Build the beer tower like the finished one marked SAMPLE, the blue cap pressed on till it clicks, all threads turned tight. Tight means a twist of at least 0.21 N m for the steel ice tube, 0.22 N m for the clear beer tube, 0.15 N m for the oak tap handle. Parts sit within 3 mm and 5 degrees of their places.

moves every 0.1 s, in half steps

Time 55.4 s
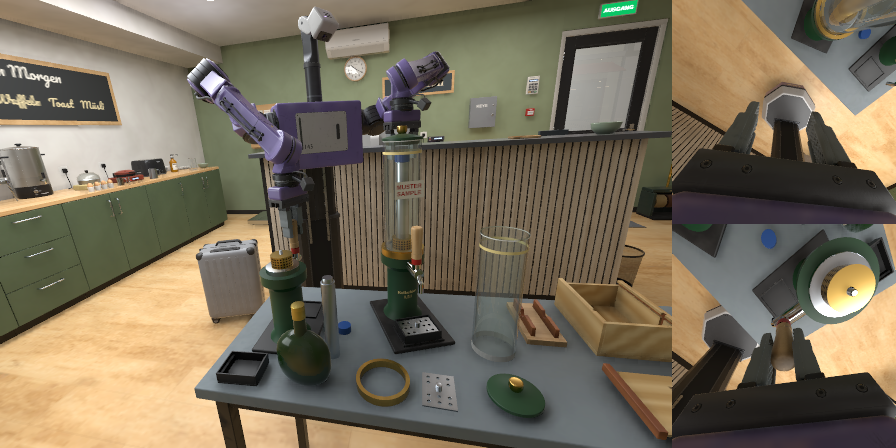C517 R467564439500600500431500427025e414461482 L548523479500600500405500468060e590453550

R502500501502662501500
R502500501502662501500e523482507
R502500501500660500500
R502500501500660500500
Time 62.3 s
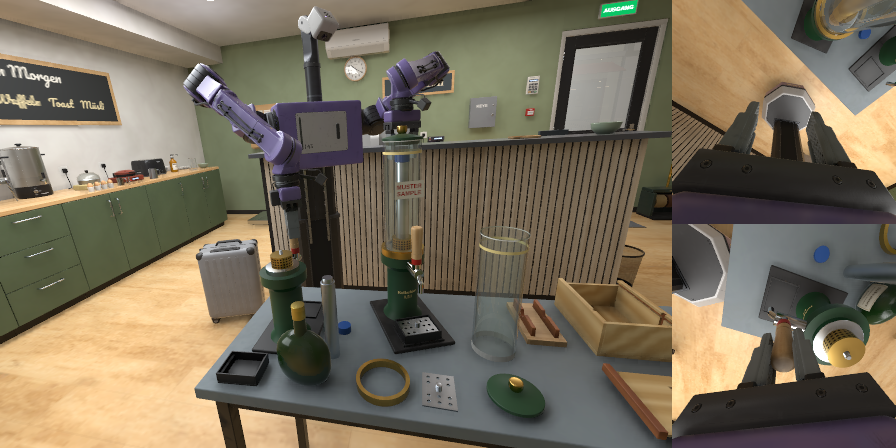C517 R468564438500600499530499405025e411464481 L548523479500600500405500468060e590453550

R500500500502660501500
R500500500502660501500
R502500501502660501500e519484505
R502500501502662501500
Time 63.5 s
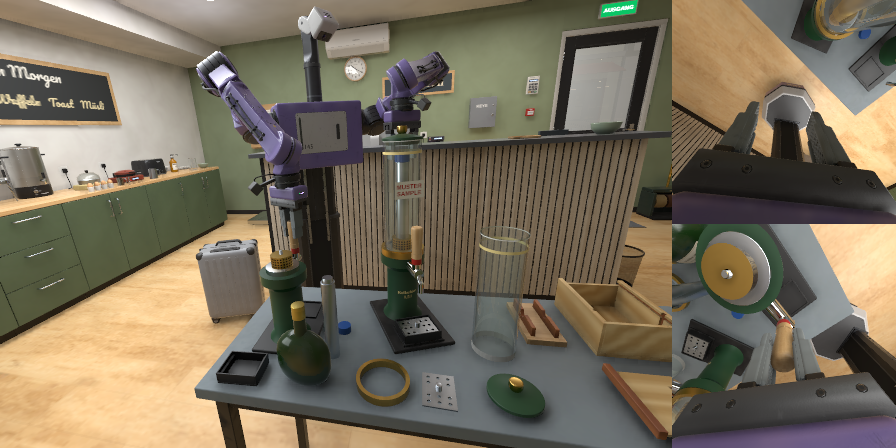C517 R467564439500600500430500571025e421456484 L548523479500600500405500468060e590453550

R500500500502660501500
R500500500502660501500e543478512
R500500500502650501500
R500500500502628501500
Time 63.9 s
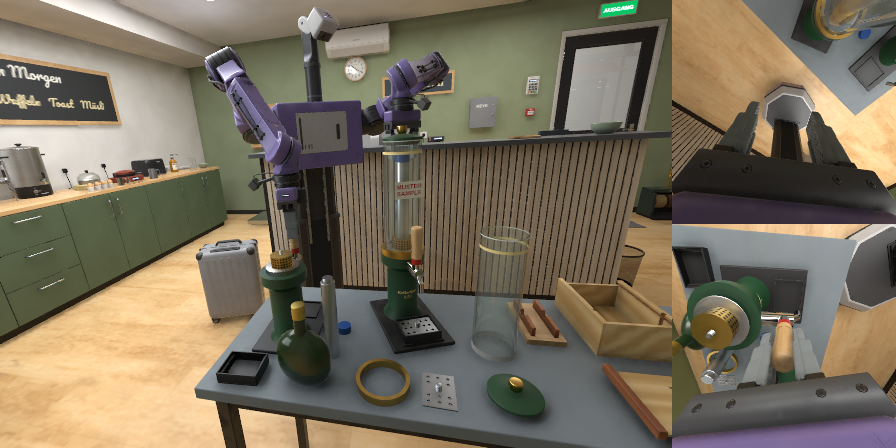C517 R467564439500600500506500600025e426453485 L548523479500600500405500468060e590453550

R502500501502594501500
R502498501502556501500
hold
hold
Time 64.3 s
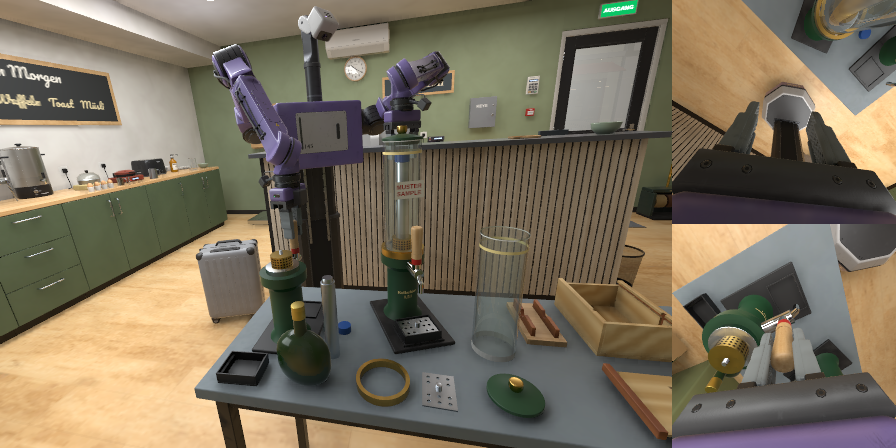C517 R467564439500600500544500590025e430452486 L548523479500600500405500468060e590453550

hold
hold
hold
R502498501500500500511
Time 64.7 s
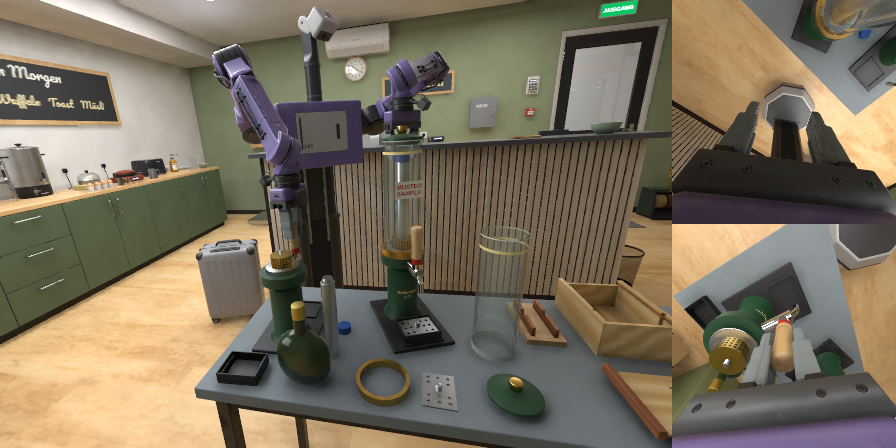C517 R467564439500600500546500589025e430452486 L548523479500600500405500468060e590453550

hold
R500500500
hold
R498502499502484501500
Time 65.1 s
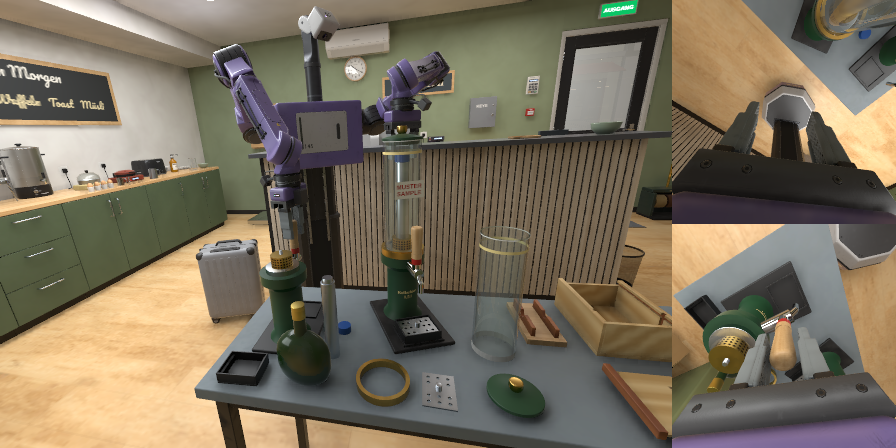C517 R468564439500600500546500589036e430452486 L548523479500600500405500468060e590453550

R497500501500456500500
R499500502500420500500
R500500500500386500500
R500500500500362500500
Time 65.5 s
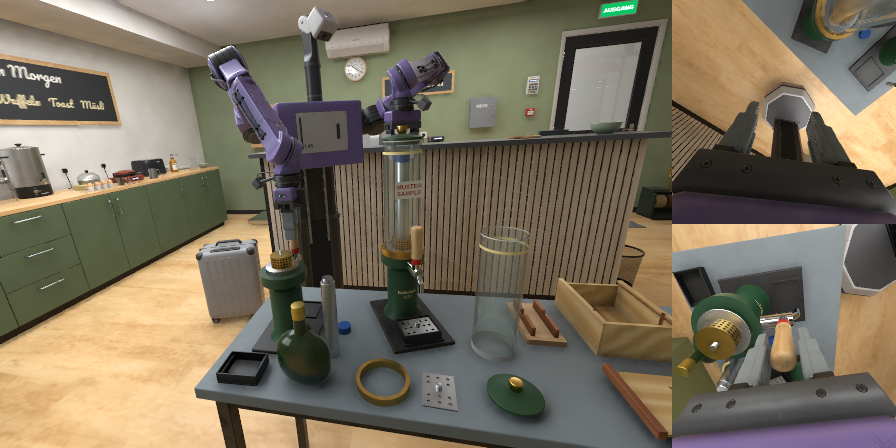C517 R468564439500600500506500600036e427453485 L548523479500600500405500468060e590453550

R500500500500350500500e464520488
R500500500498344499500
R500500500498342499500
R500498500498340499500e469518492
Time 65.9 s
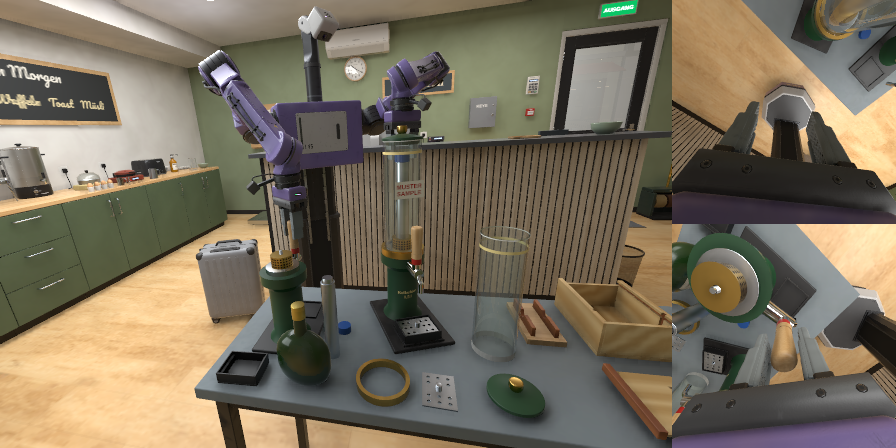C517 R468564439500600500431500572036e421456484 L548523479500600500405500468060e590453550

R500498500500340500500
R500500500500340500500
R500500500500340500500e477518493
R500500500500340500500
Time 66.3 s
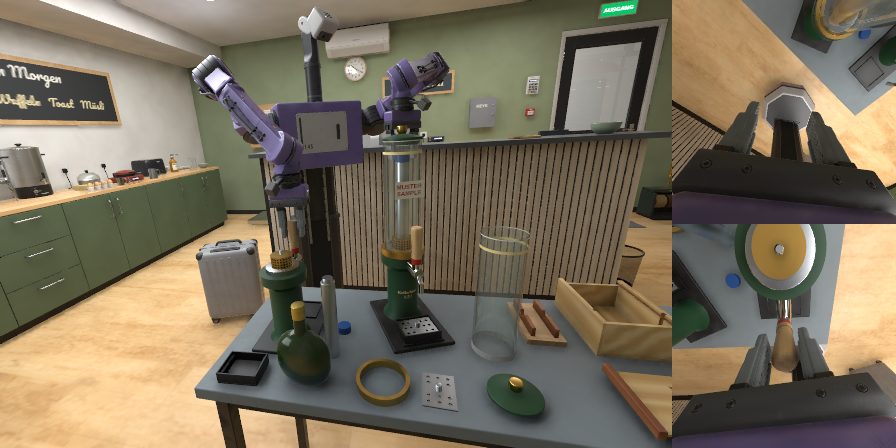C517 R468564439500600500400500496036e417459482 L548523479500600500405500468060e590453550

R500500500498340499500
R500500500498342499500
R500500500501342498500e482514495
R500500500500340500500
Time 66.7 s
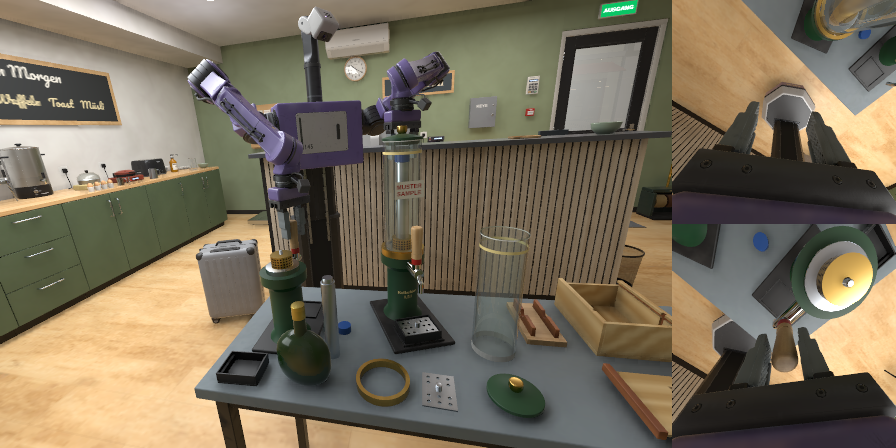C517 R468564439500600500437500423036e414462482 L548523479500600500405500468060e590453550

R500500500500340500500
R500500500500340500500
R500500500501340498500
R500498500501340498500e488510498
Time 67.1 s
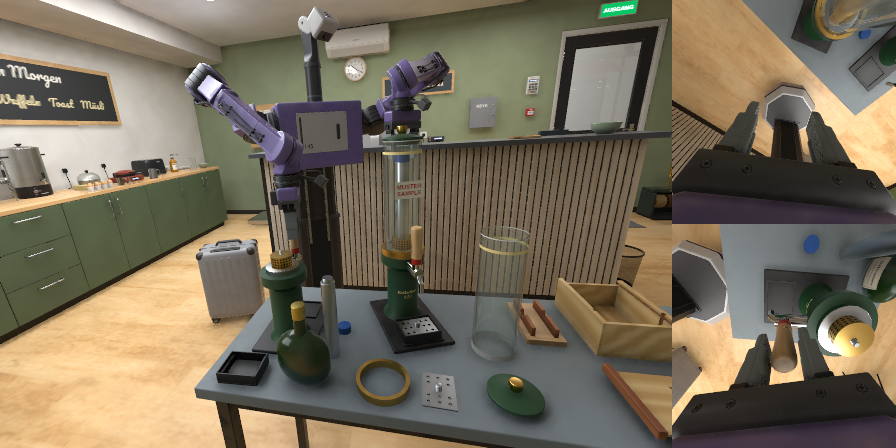C517 R468564439500600500516500401036e411464481 L548523479500600500405500468060e590453550

R500500500499340497500
R500500500498342499500
R499500502498342499500
R499500502500352500500
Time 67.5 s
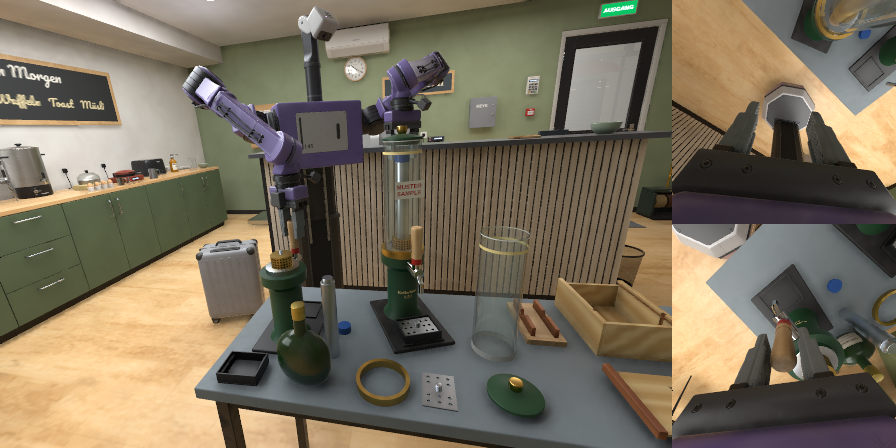C517 R468564439500600500585500447036e410465480 L548523479500600500405500468060e590453550

R500500500500374500500
R500500500500406500500
R500500500500440500500
R500500500500468500464
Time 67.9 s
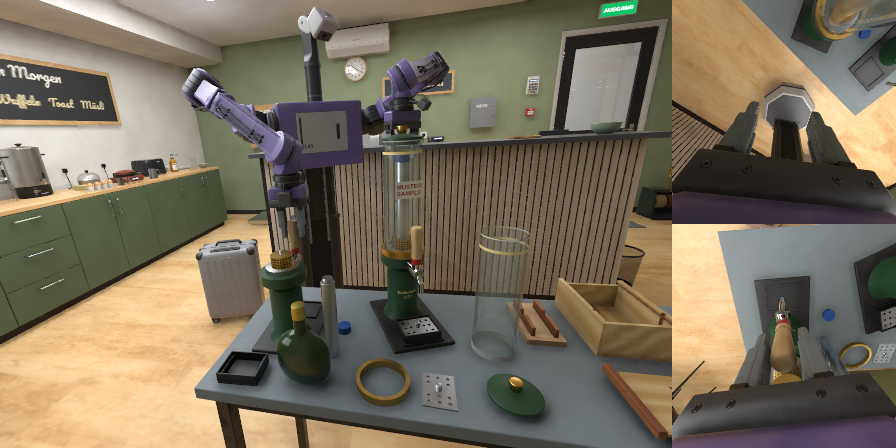C517 R468564439500600500600500492036e409467480 L548523479500600500405500468060e590453550

hold
hold
hold
R500500500500516500500
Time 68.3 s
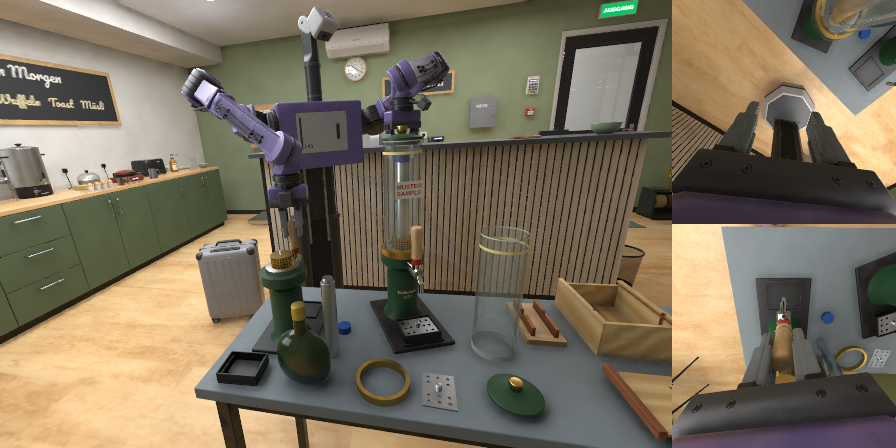C517 R467564439500600500600500498024e408467480 L548523479500600500405500468060e590453550

R500500500500542500500e506492502
R500500500500578500500
R500500500500614500500
R500500500500638500500
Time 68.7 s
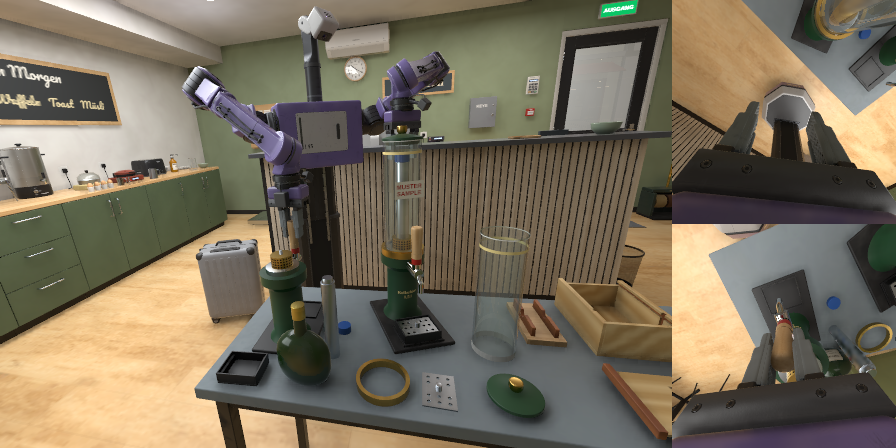C517 R468564439500600500591500458024e409466480 L548523479500600500405500468060e590453550

R500500500500652500500
R500500500502658501500e512488502
R500500500502660501500
R500500500502660501500
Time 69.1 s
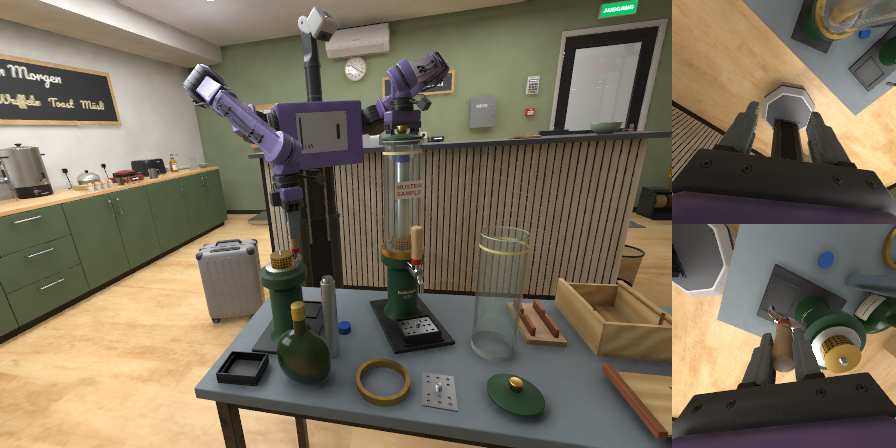C517 R468564439501600500530500405024e410464481 L548523479500600500405500468060e590453550

R500500500502660501500
R500500500502662501500
R500500500502662501500e516486504
R500500500502662501500
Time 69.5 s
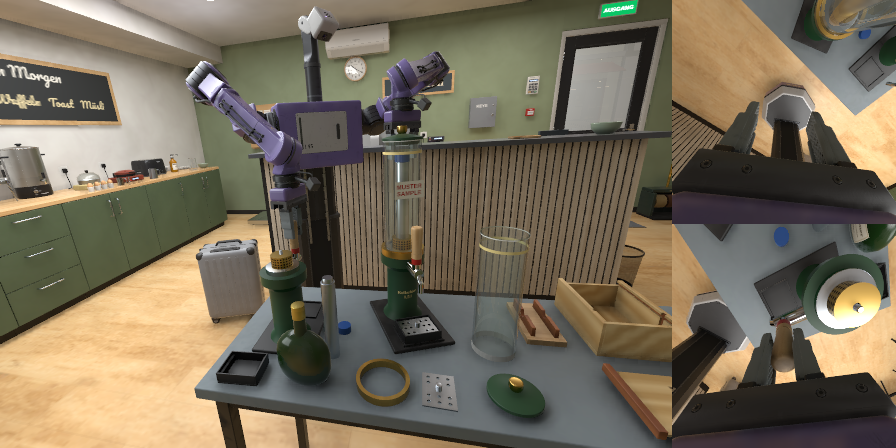C517 R468565438500600499448500415024e412463481 L548523479500600500405500468060e590453550

R500500500502660501500
R500500500502660501500e522484504
R500500500502660501500
R500500500502660501500
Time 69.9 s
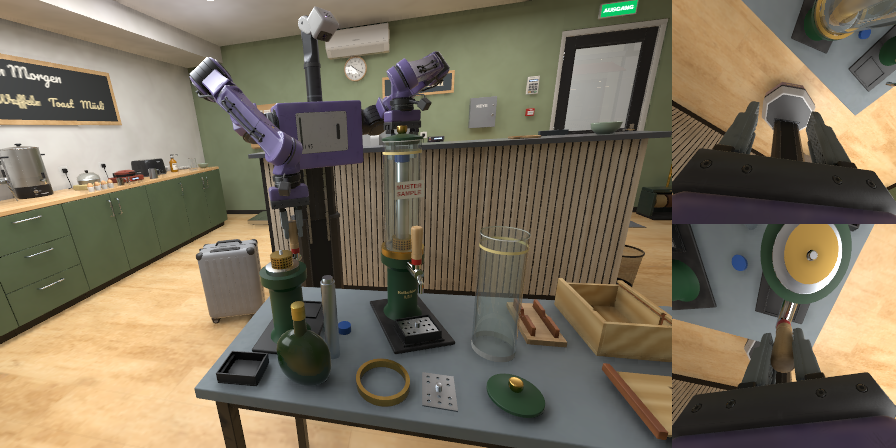C517 R467565438500600500401500483024e415460482 L548523479500600500405500468060e590453550

R502500501502660501500e527480508
R502500501502660501500
R502500501500660500500
R502500501502662501500
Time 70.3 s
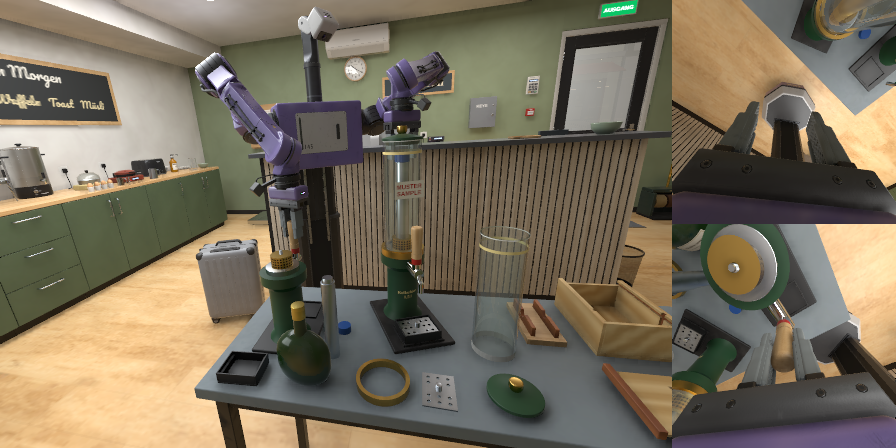C517 R467565438500600500422500563024e419458483 L548523479500600500405500468060e590453550

R500500500502662501500
R502500501502660501500e539478511
R500500500501660503500
R500500500501648503500
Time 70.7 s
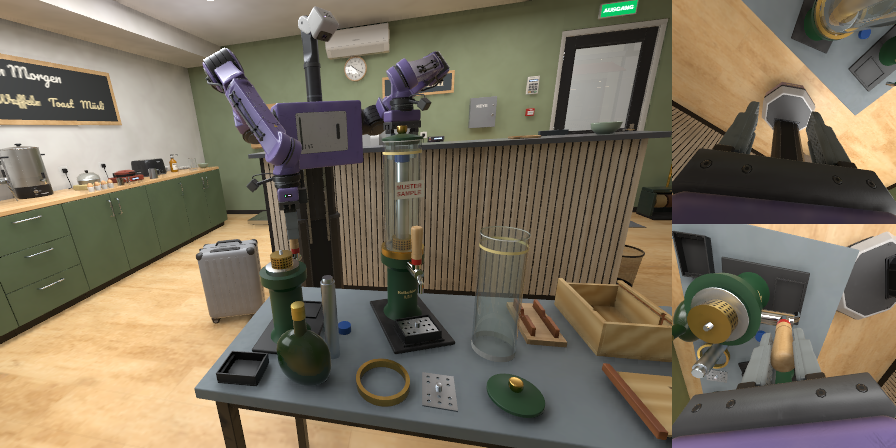C517 R468565439500600500495500600025e424454484 L548523479500600500405500468060e590453550

R500500500501630503500
R500498500500596500500
R499498502500558500500
hold
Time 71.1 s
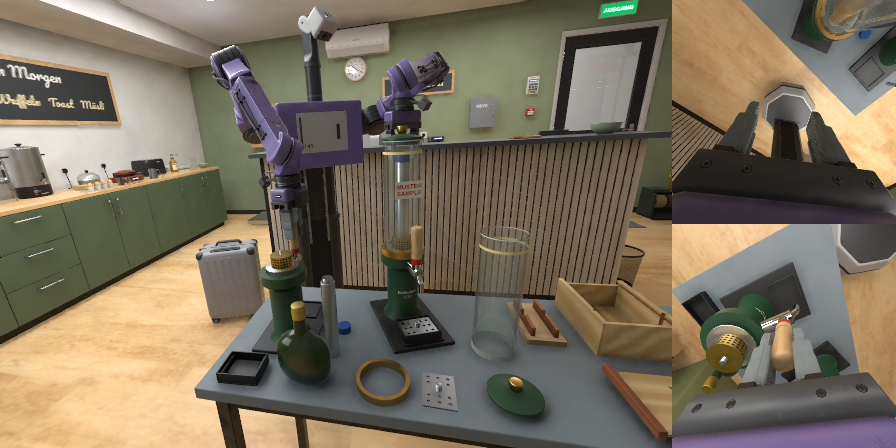C517 R468565438500600500544500590025e429453486 L548523479500600500405500468060e590453550

R499498502
hold
hold
R499498502500502500516
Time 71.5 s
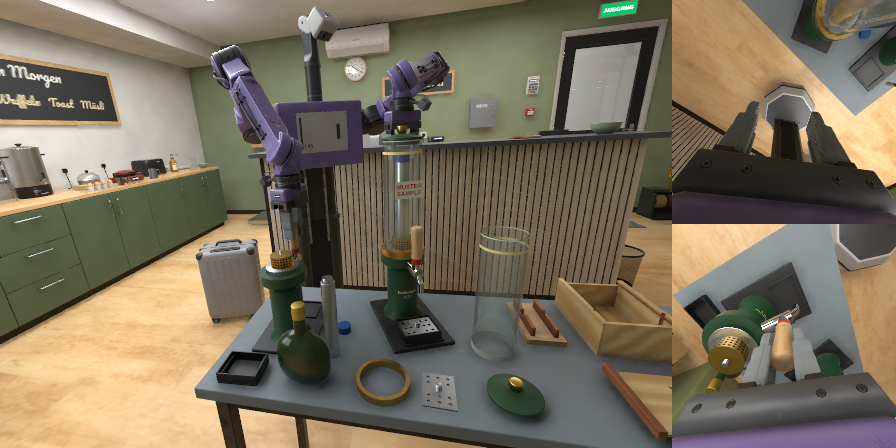C517 R468565438500600500546500589026e429452486 L548523479500600500405500468060e590453550

hold
hold
hold
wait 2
R500478500
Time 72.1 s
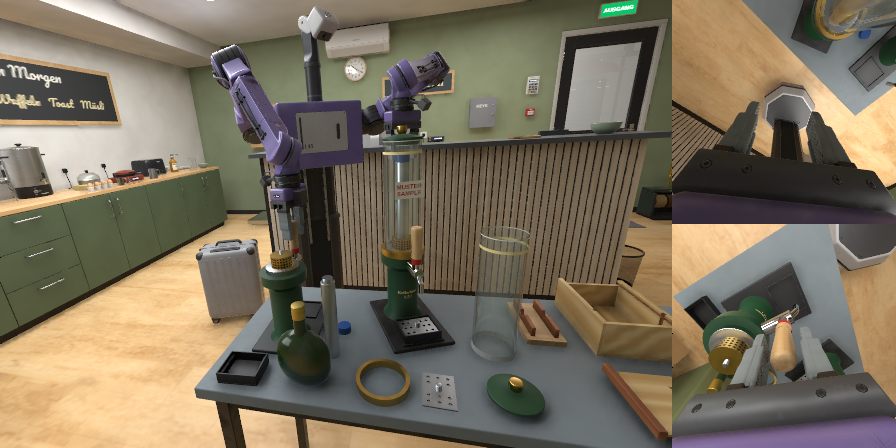C517 R468565439500600500546500589041e429452486 L548523479500600500405500468060e590453550

R500454500
R500426500
R500406500
R500384500
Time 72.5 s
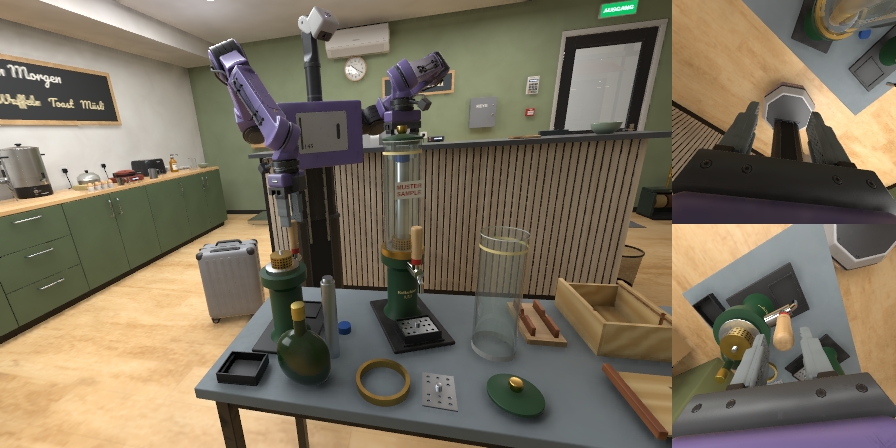C517 R468554439500600500546500589041e427448489 L548523479500600500405500468060e590453550

R500366500500500500511e481444550
R500354500e481442555
R500350500e483446556
R502348501e486452553
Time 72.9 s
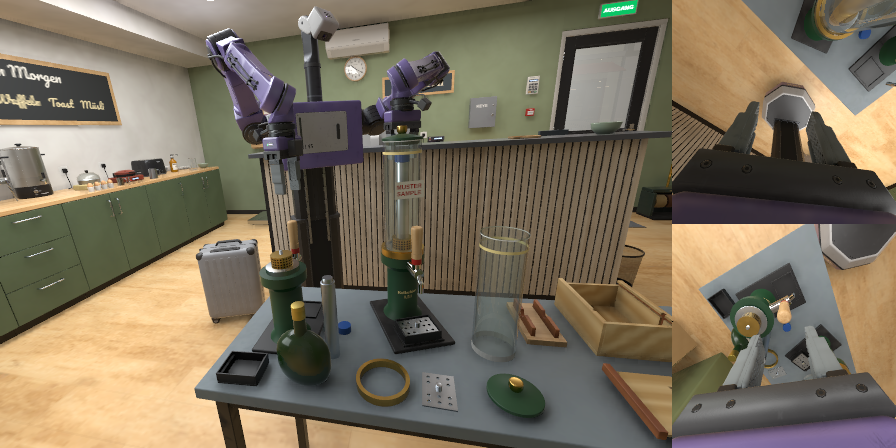C517 R467532438500600499546501589052e424439497 L548523479500600500405500468060e590453550

R502346501e490458550
R500348500502498501500e493464547
R500350500e499470542
R500362500e503476536
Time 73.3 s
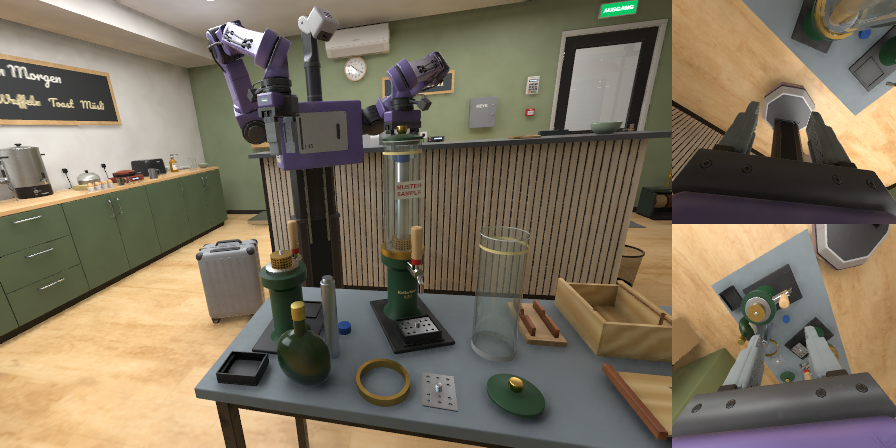C517 R468508438500600500546500589052e422433505 L548523479500600500405500468060e590453550

R500374500e507480531
R500394500
R500416500
R499446502
